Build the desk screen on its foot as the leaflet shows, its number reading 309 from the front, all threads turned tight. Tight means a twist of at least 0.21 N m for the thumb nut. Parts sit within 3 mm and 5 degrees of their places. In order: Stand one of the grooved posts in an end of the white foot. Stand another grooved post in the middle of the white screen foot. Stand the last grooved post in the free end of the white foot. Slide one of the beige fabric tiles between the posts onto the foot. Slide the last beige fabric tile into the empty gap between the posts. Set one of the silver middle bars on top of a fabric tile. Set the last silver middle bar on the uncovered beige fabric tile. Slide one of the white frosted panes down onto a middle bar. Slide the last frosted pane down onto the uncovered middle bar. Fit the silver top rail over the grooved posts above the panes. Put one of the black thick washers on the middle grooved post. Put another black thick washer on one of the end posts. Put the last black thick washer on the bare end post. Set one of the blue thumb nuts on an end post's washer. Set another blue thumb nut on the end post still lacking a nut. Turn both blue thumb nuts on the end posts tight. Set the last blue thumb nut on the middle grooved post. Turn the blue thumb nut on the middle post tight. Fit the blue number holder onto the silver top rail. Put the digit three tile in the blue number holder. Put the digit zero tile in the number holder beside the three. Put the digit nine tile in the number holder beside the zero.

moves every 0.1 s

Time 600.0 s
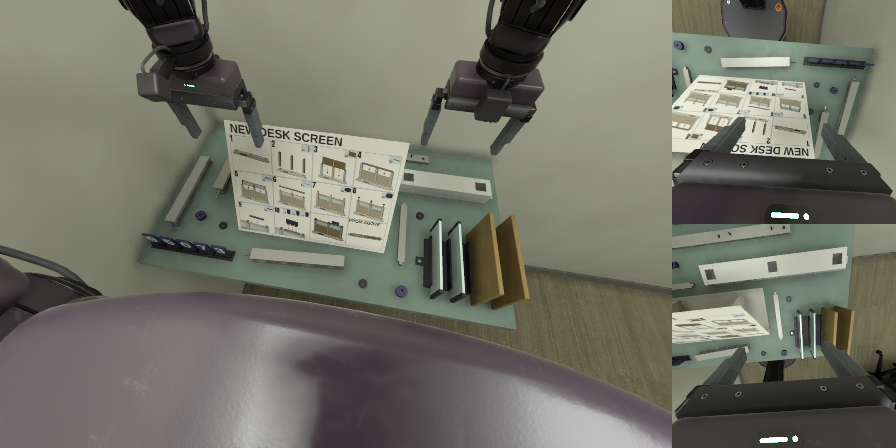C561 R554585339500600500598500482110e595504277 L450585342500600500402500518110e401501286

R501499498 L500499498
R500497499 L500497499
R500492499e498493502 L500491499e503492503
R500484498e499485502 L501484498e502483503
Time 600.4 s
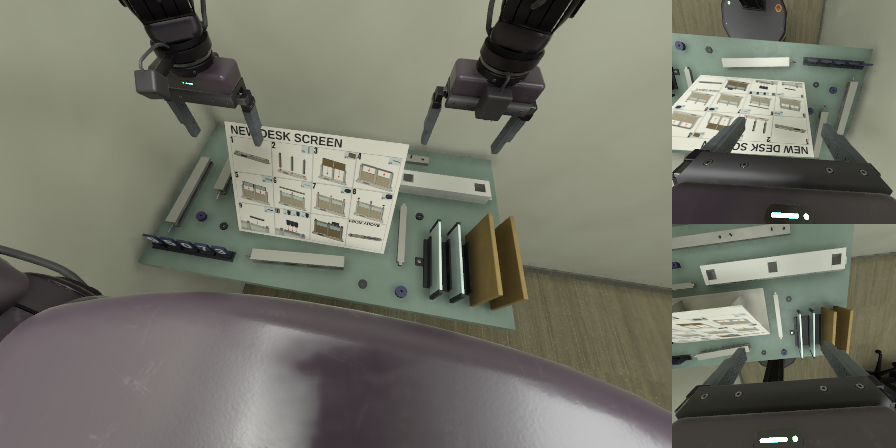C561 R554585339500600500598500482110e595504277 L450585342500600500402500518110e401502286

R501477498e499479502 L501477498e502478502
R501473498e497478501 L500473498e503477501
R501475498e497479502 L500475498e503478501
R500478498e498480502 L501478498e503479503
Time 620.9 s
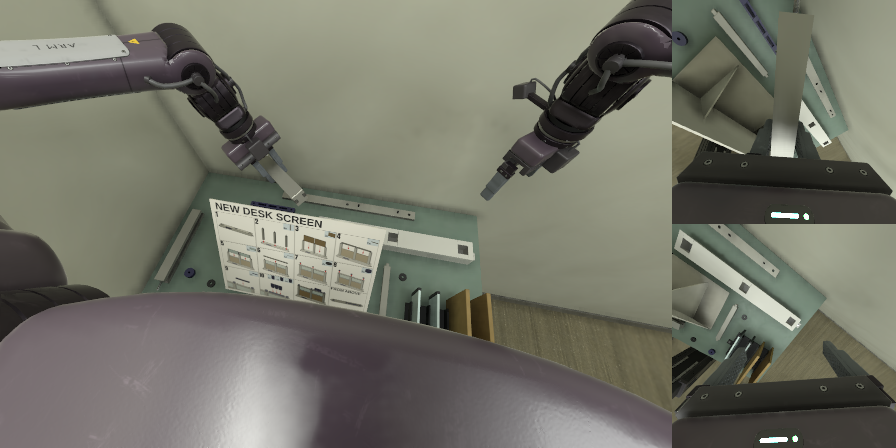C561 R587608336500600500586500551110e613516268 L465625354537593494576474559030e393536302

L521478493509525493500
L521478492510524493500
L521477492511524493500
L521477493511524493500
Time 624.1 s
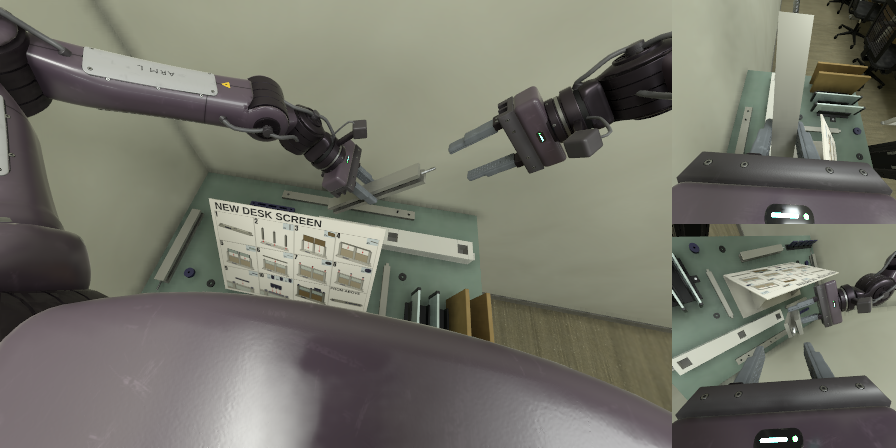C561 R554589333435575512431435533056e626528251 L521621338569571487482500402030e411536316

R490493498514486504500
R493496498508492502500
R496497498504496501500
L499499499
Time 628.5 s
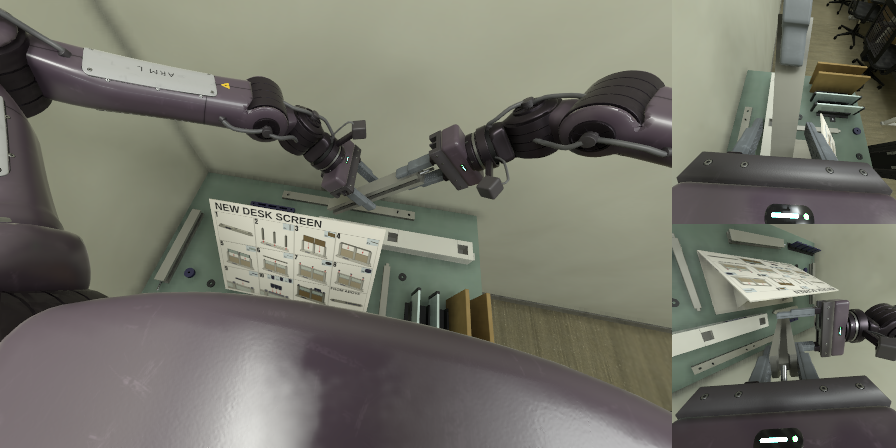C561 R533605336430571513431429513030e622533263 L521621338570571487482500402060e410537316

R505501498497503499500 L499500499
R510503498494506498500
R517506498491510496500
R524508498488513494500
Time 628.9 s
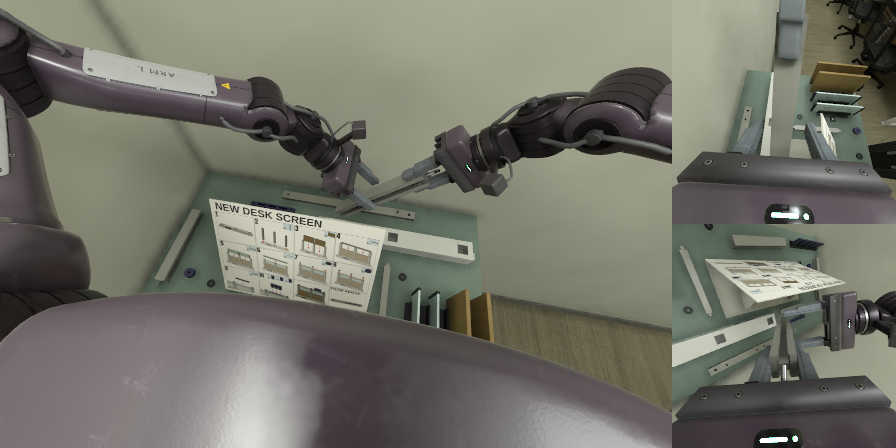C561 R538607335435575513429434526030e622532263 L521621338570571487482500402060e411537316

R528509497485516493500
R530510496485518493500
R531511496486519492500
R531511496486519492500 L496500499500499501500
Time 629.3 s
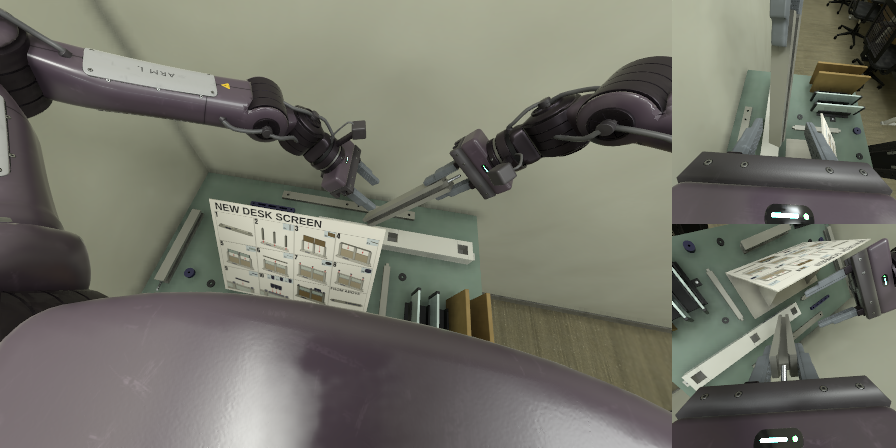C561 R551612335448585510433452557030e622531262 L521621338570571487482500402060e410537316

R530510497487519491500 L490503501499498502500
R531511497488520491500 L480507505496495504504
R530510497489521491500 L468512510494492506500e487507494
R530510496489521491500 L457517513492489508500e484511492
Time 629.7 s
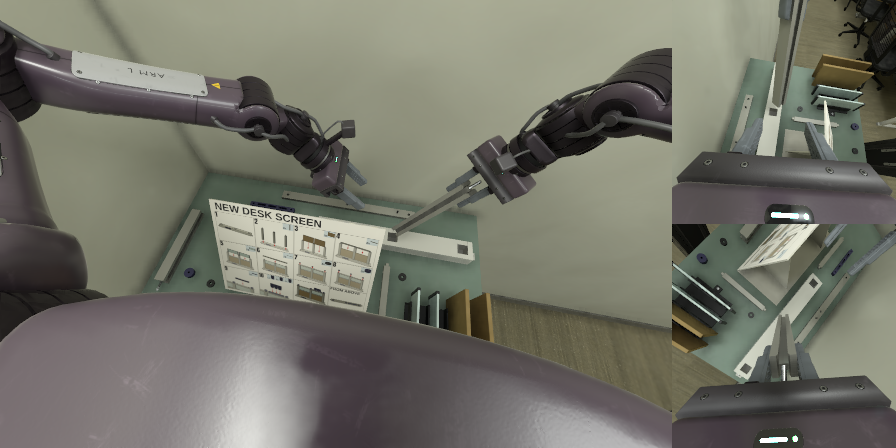C561 R565617334463593507450474583030e622530263 L512625340566574488490494401060e406538314

R530509496491521491500 L449521514491487510500
R531510496492521490500 L445523516491486511500e485509491
R531510496492522490500e499509507 L445523516491485512500e486511491
R531510497493522490500e499512507 L445522515492485511500e491507494
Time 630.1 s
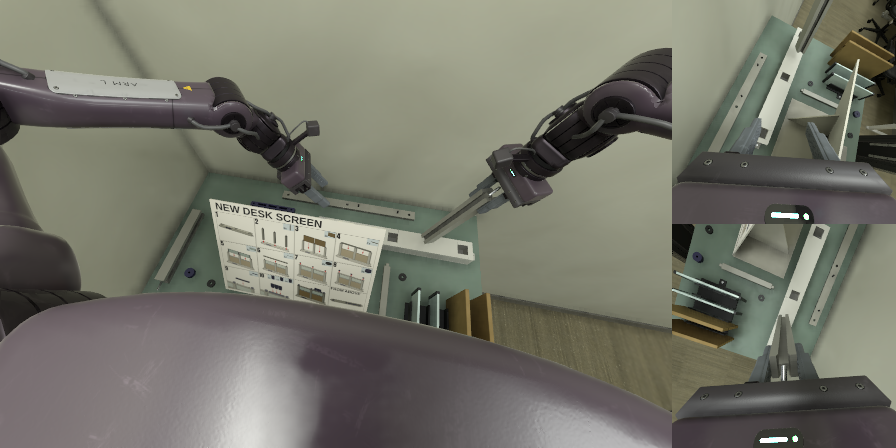C561 R579622333480598504478491597030e622531264 L490635347556582490513480403064e399542309

R532510496494522490500 L444521514492485511500e489510492
R530508497496521490500 L444519512493485511500
R526507497497519491500 L443519510494485511500
R519505497498515493500 L442517510494484511500
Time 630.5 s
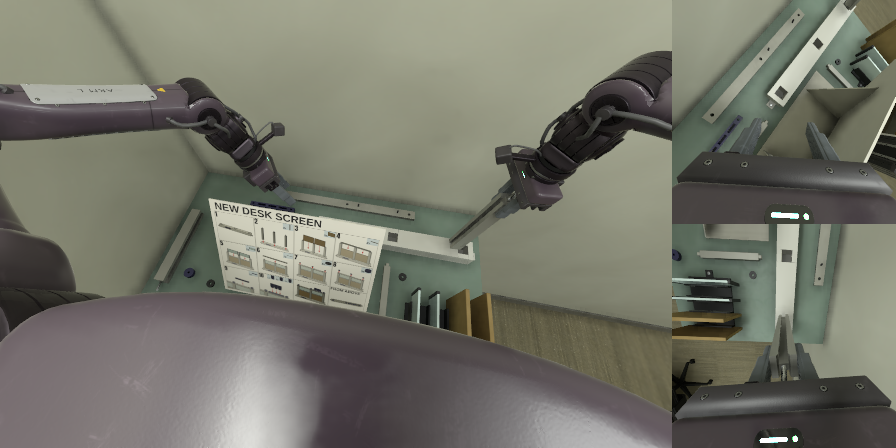C561 R593626332495600501509499600030e621533265 L465643353544589492538473412064e393545304

R513503497499510495500 L441518509494484510500e494510494
R507501498499505497500 L442518509496484510500e495509494
L441518509496484510500
L443517506497484510500
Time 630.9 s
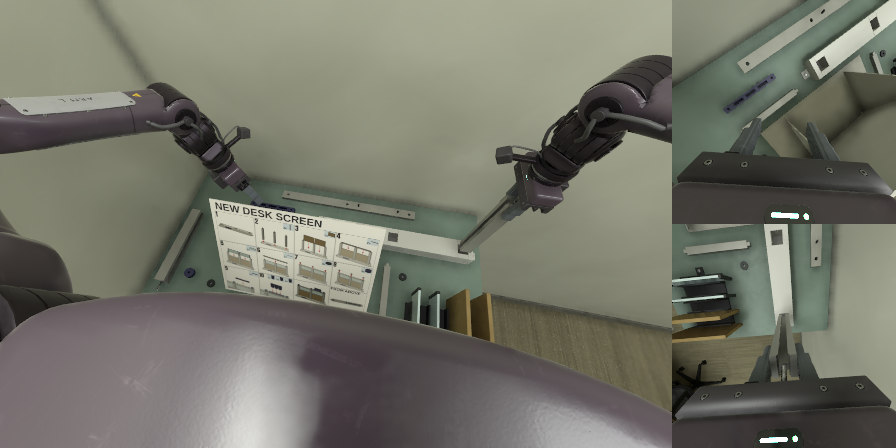C561 R597628332500600499519501598030e621533267 L439652357532594494563474427064e390548300

L444519500497484510500e495510495
L446520492498484509500e492510491
L449522483498485509500e490510488
L450523478499485509500e489507487
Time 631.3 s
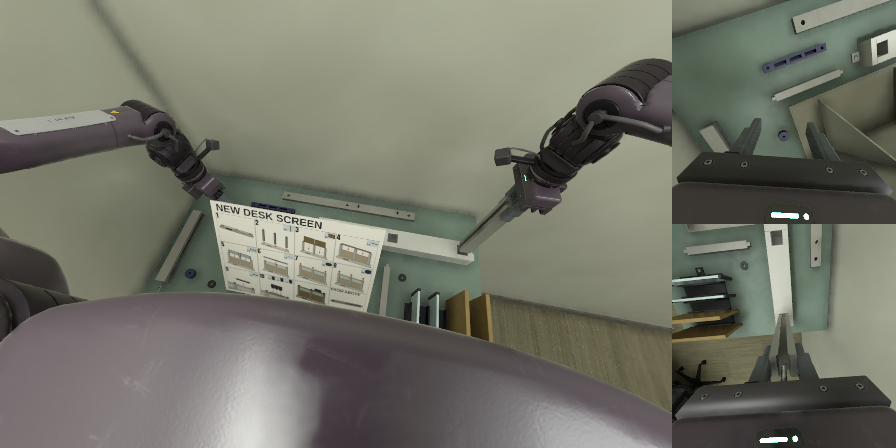C561 R597628332500600500518500598030e621534266 L415662354520598496582481445064e385552295

L451523475499485508500
L451522474500485508500
L451524473500485508500
L454522474500486508500
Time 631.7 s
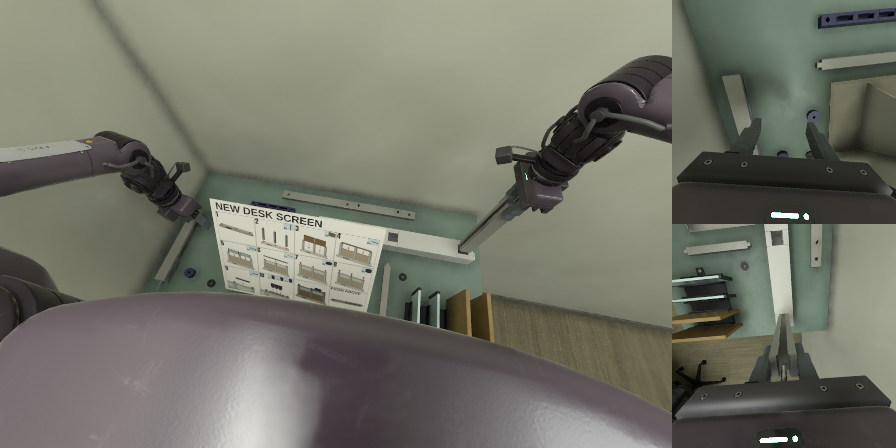C561 R597628332500600499518500598030e621533267 L393672343509600498594491466064e380554287

L459519477501487507500
L469515482501490505500
L480509488501494503500
L490504494501497502500
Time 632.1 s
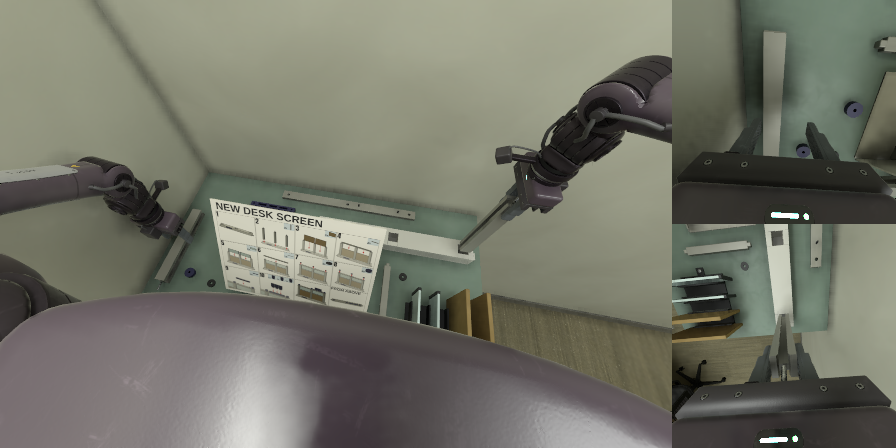C561 R597628332500600499518500598030e621533267 L379679335501600500598499480064e378556282

L496501497
hold
hold
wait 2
R501498498 L502498498
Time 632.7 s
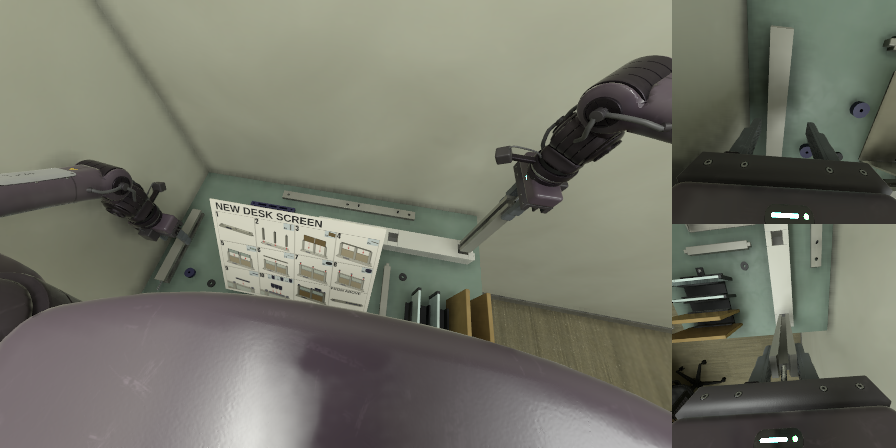C561 R597628332500600499518500598030e621533267 L378680335500600500598500481064e378556282

R502498498
hold
L501499499
hold
hold
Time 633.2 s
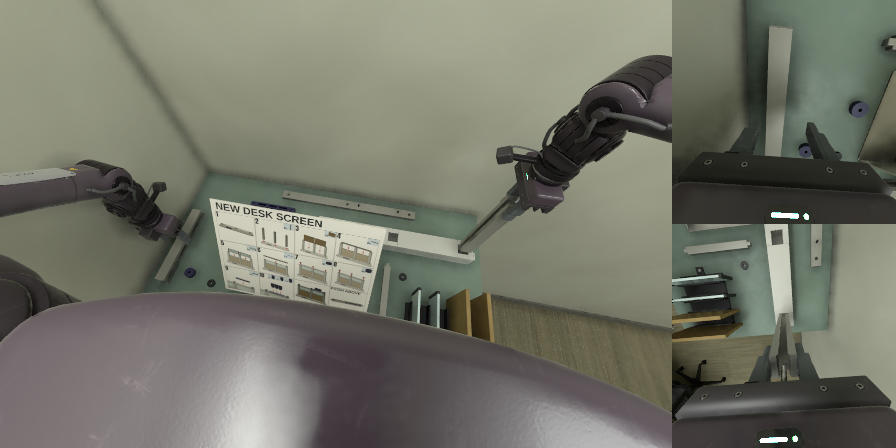C561 R597628332500600499518500598030e621533267 L379679335500600500598500481064e378556282

R501502499 L500502500
R501505498501500500500 L500505500
R501507498 L500511500
R501509498 L500516500499500500500
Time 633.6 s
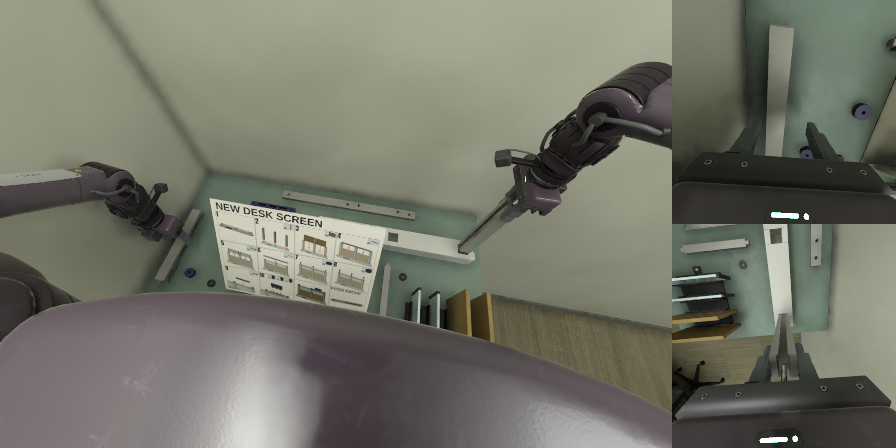C561 R597630332500600500518500598030e622534267 L378682335500600500598500482064e379557284

R501509499 L500520500
R501509499 L501520500
R500511499 L501516499
R500513498 L500511498
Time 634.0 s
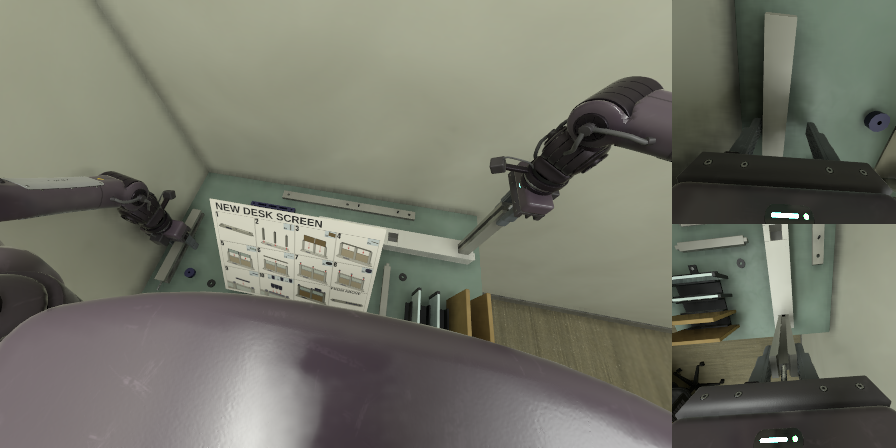C561 R597635332500600500519500598030e621537268 L378691336500600499598499482064e383562289

R500512498 L500505498
R501510499 L500502499501500500460
R501506499 L501500499501500500460
R500503499 L501499499500500501460
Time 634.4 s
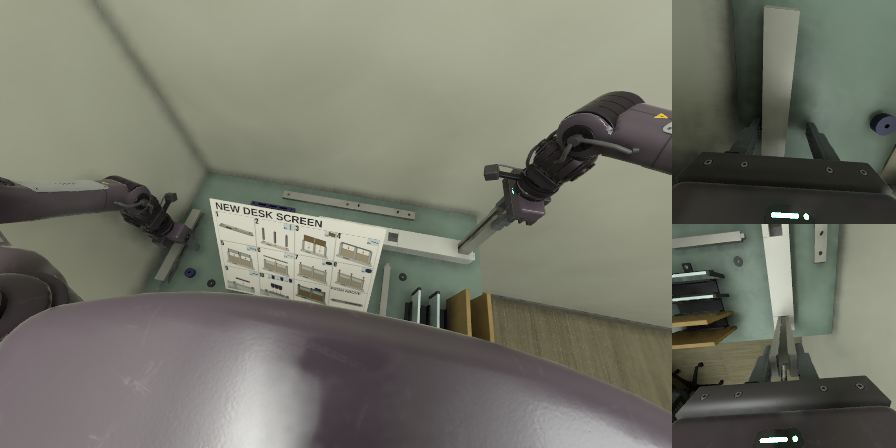C561 R597640332500600500518500598030e621539269 L378693335500600500598500481064e383563290

hold
hold
L500499499500500500460
L501499499500500500462
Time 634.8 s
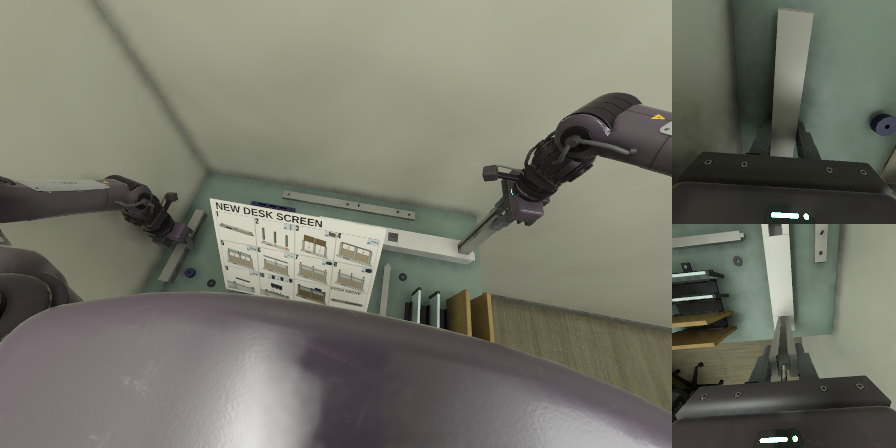C561 R597640332501600500518500598030e621539269 L378693336500600499598500481030e384563290

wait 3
R501500499
hold
hold
R501500499500500501520
hold
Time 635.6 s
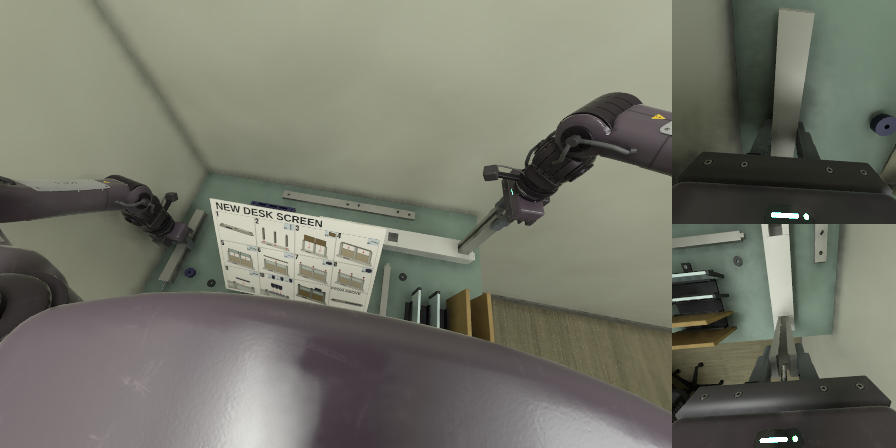C561 R597640332500600500519500598030e621539269 L378693336500600499598500482030e384563290

hold
R500500499501500500500
hold
hold
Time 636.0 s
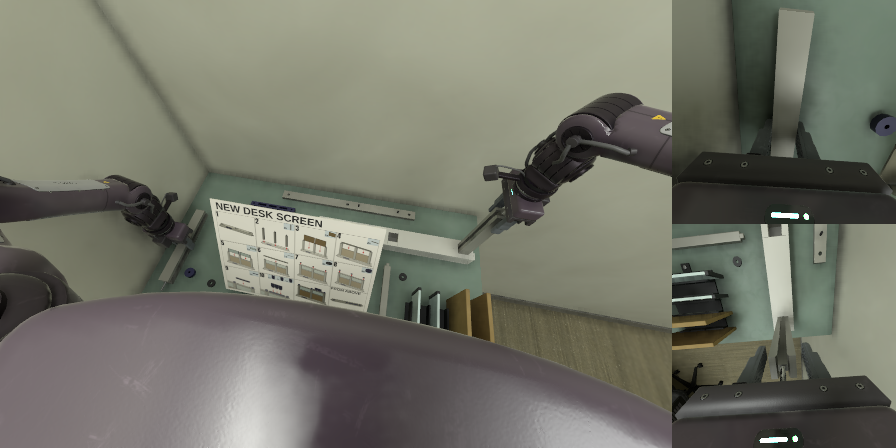C561 R597640332500600500518500598050e621539269 L378693336500600499598500482030e384563290

L500498499
R499495499 L500492499
R497488500 L501484499
R494476501e496488503 L503470499500499500500
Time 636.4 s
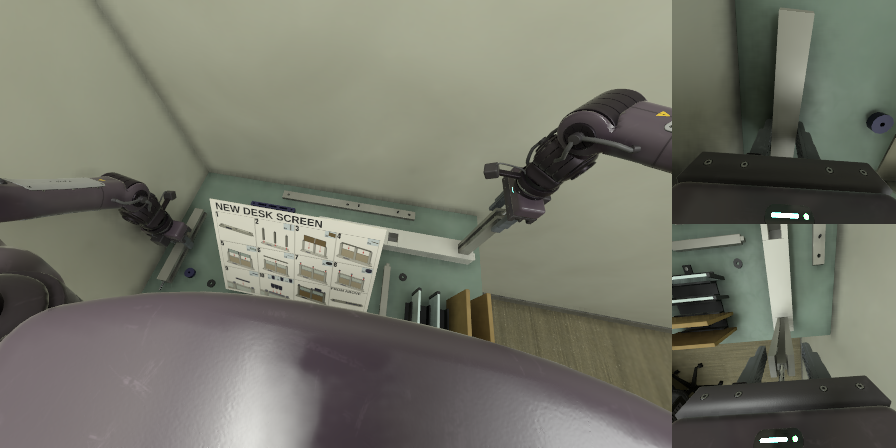C561 R596638333500600501518499598050e621538268 L378690335500600499598500482030e382561288

R491467501e494483504 L507458500500498500500
R487458503 L513449503500495500500
R486454504 L521446505500493500500
R487457504e490480506 L528446508500491500500
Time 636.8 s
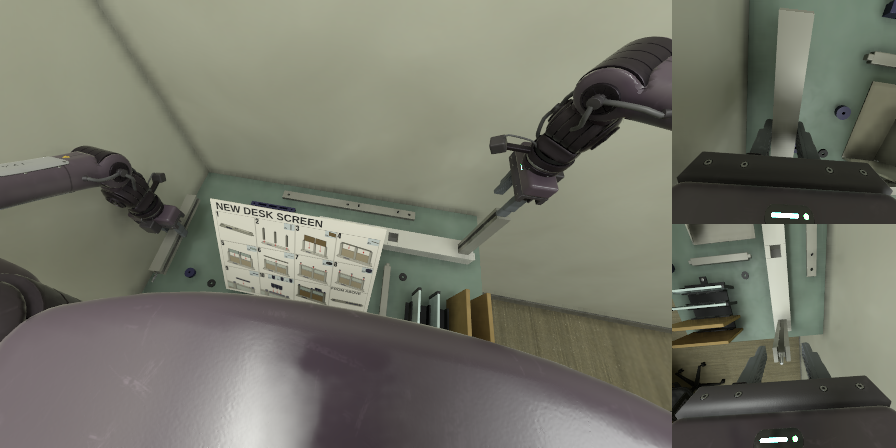C561 R591620335500600501519499598050e620530269 L384670337500600500599500488030e377554279

R489464503e488477506 L533446509500489500500
R493474502e490482505 L534447510500489500500
R497484501e493490504 L534448510500489500500
R499493500 L535447509499489500500
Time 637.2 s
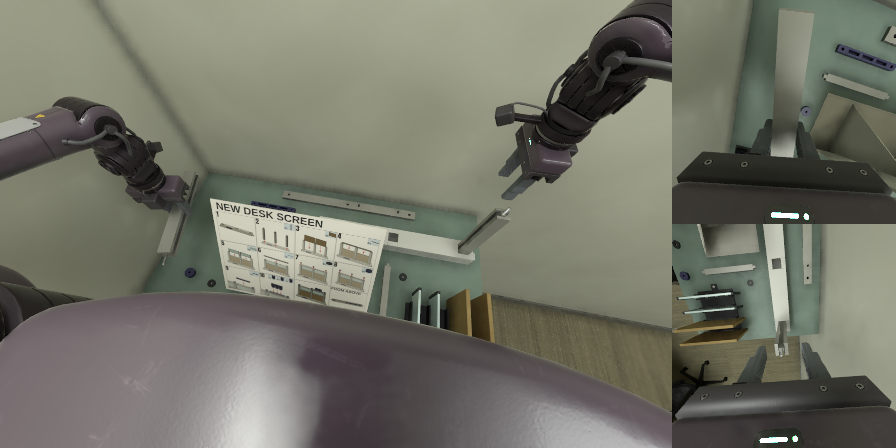C561 R587608336500600500518500598050e616523269 L398647342500600500600500505030e376550276

L534449508499489500500
L529458507500490500500
R501500498 L524468505500493500500e508489515
L521473504500494499500e509482515
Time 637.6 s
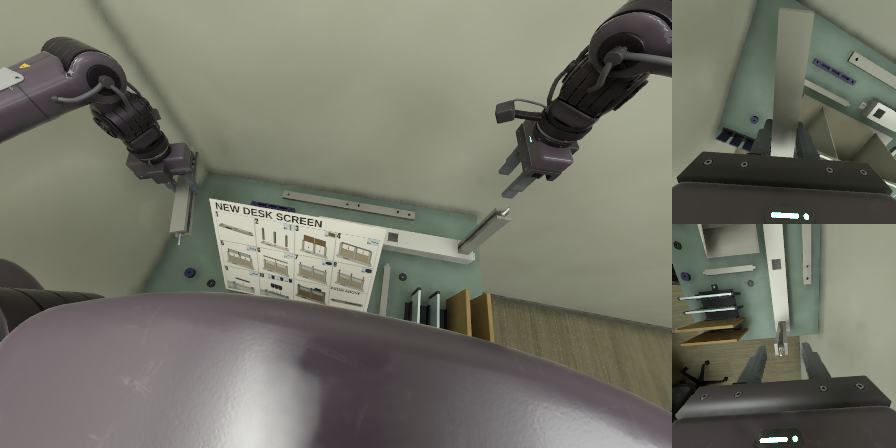C561 R587608336500600500518500598050e616523269 L410629346500600500598500519030e377547281

L524474504500492500500e510476516
L535474502500489500500e514477521
L547477500500486500500e518479525
L557486498500484500500e524476530
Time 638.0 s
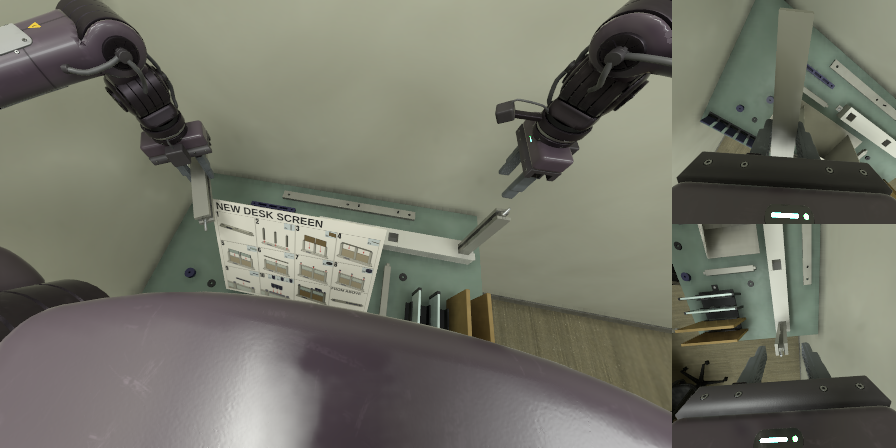C561 R587608336500600500518500598050e616523269 L425619348500600500594500535030e383538289

R502500498 L560494495500483500500e529477532
L562498494500482500500
L562500493500482500500
L562500493500483499500e541485532
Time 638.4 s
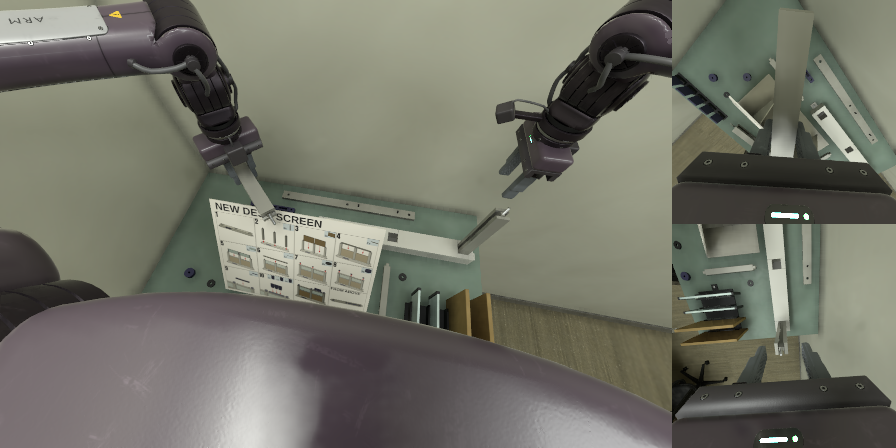C561 R587608336500600500518500598050e616523269 L451618346499600499581501559030e395530302

L562499494500482499500e545484530
L561497493500481500500e546491528
L561495492501481500500e549492524
L561492491501481499500e551488518
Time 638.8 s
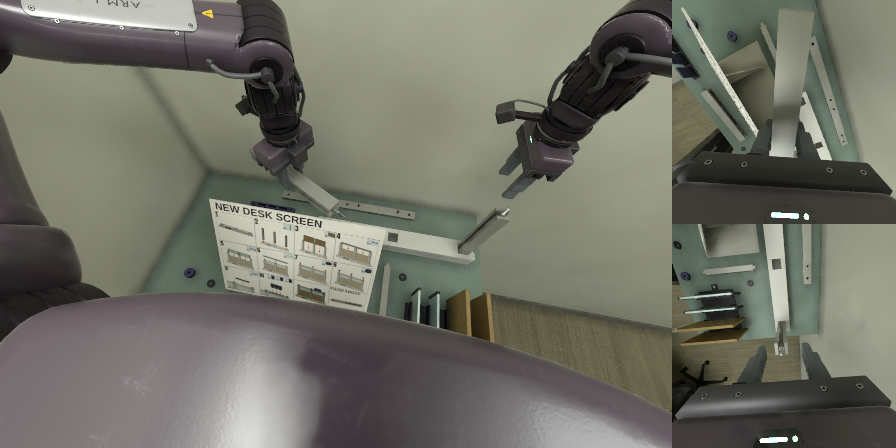C561 R587608336500600500518500598050e616522269 L478617344499600500561501579030e415525314

L560489491500480499500e551491515
L559487490500479499500e553491511
L556487489500479500500e553490506
L550488490500482500500e548494503
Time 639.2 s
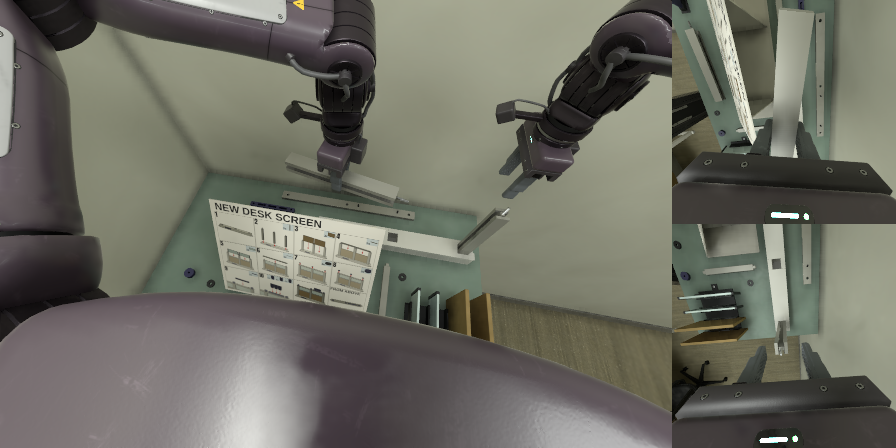C561 R587608336500600500518500598050e615522269 L504613340499600499534501594030e437520319

L540490492500486499500e539494499
L526493495500490499500e528492496
L513495497501494499500e516495497
L503497498
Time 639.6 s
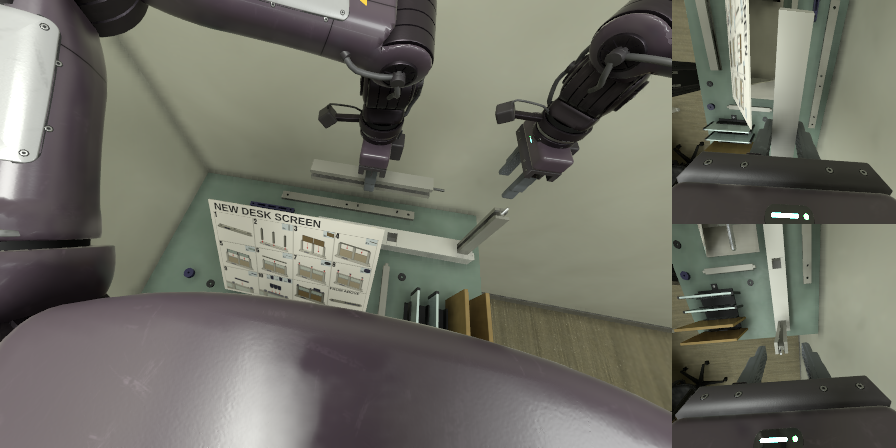C561 R586608336500600500518500598050e615522269 L517610338500600500518500598030e448517318

hold
hold
hold
hold
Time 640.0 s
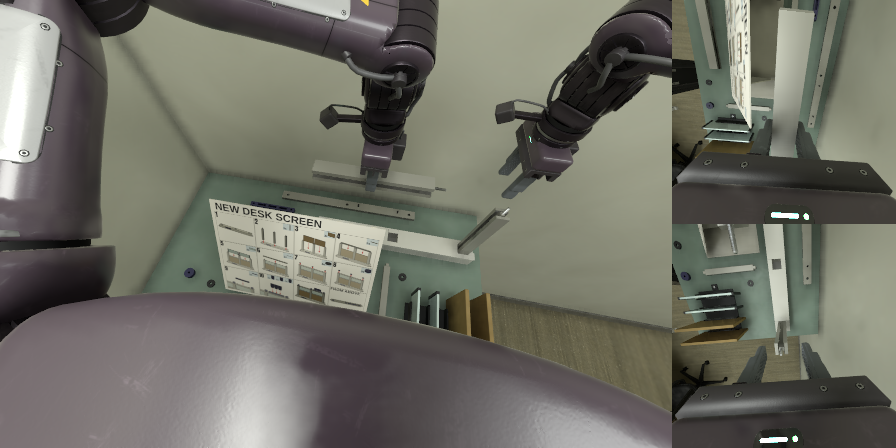C561 R587608336500600500518500598050e615523269 L518610338500600500518500598030e449517318

hold
hold
R497499499 L497499499
hold
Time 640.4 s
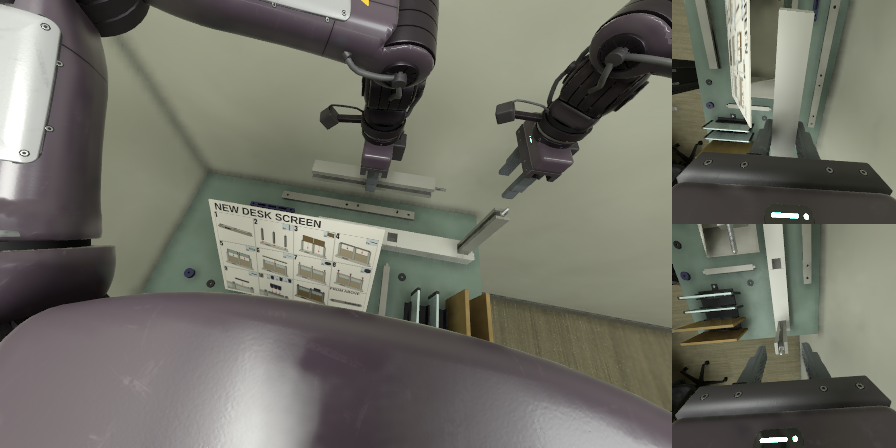C561 R586608336500600500518500598050e615523269 L518610338500600500518500598030e448517318

hold
hold
hold
B494503508
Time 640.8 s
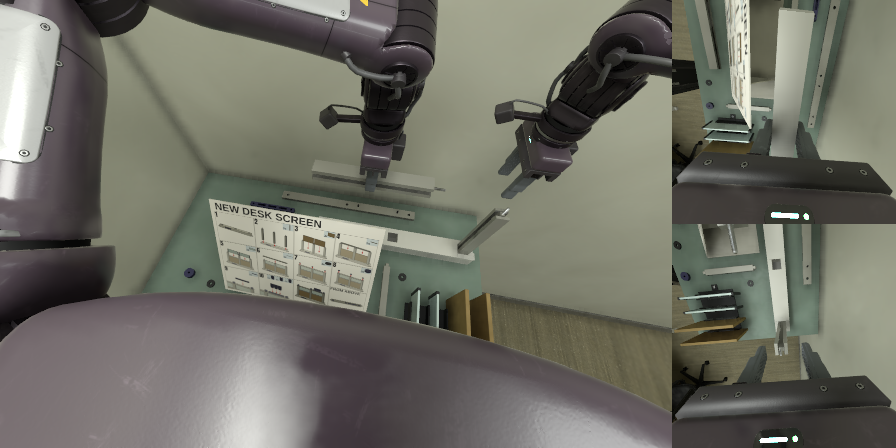C561 R586608336500600500518500598050e615523269 L518610338500600500518500598030e449517318

B483509524
L495498497500500500500 B471515541
R491494494 B462519553
B458520558
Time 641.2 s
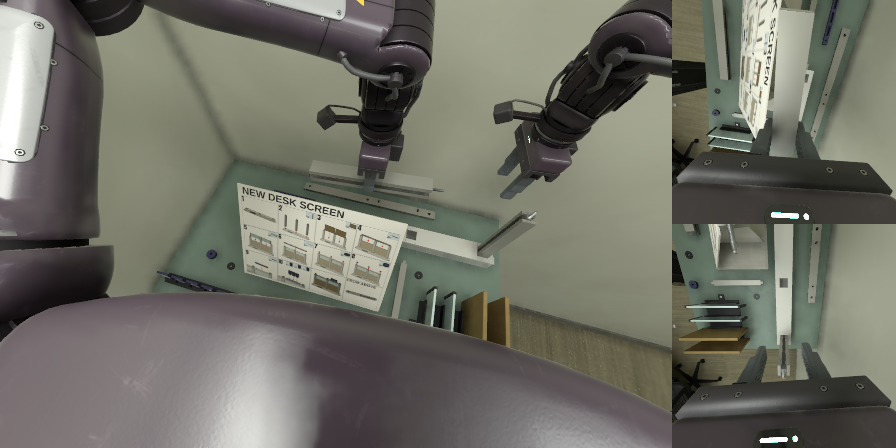C562 R585609335499600500518500598050e613522267 L516610337499600499518501598030e445516316

B460519554
B468516543
B481510526
hold
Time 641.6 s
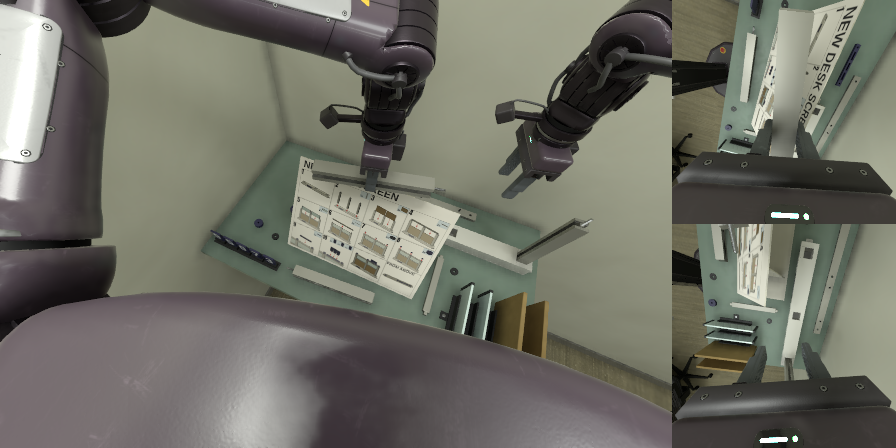C561 R588607337501600501518499598050e619523272 L519610339501600500518500598030e453517321

hold
hold
hold
hold
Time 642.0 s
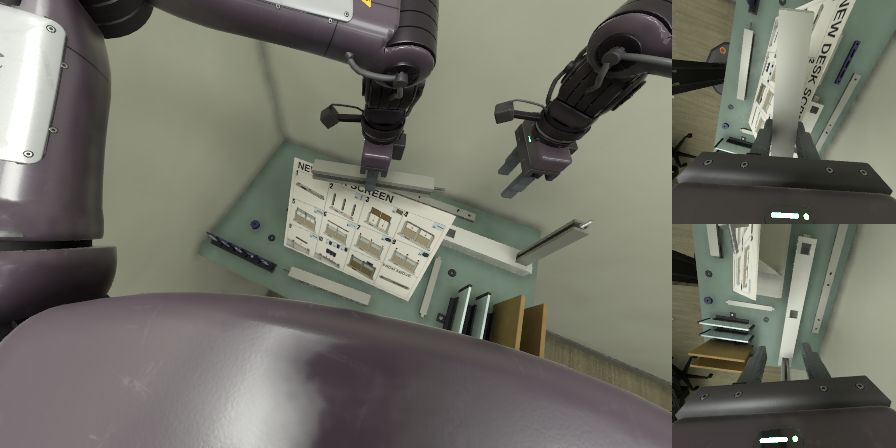C562 R586609336499600500518500598050e613522268 L517611339499600499518501598030e447517317

hold
hold
hold
hold
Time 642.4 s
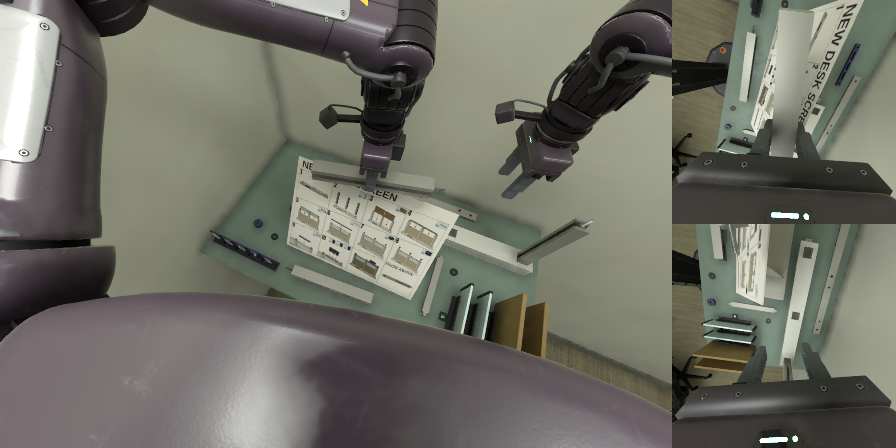C561 R587608336500600501518499598050e616523270 L518610338500600500518500598030e450517319

hold
L500499499500500497500
L498498496499500493500
L497499496498500488500
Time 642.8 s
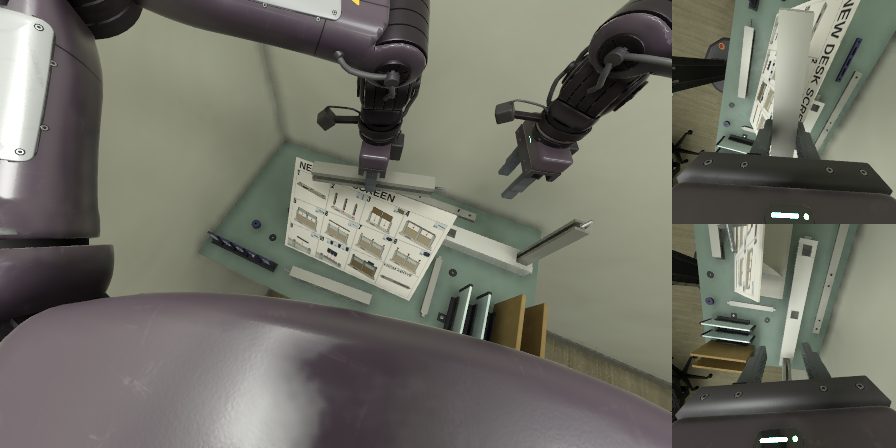C561 R586608336500600500518500598050e614522268 L517610338504600499518500598030e444518318

R496497497 L499500497497500483500
R495496498501496501500 L501500498496500478500
R492494499501491504500 L502501498495500476500
R487490498502484508500 L503501498495500475500
